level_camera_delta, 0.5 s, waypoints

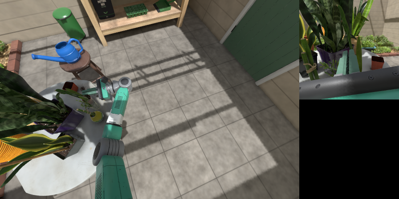R -354 497 233, -96 -7 -25, -23 -21 95, 3. Camera 1221, 0 93 36, 100 0 0

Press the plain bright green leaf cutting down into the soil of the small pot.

R468508488500500500497
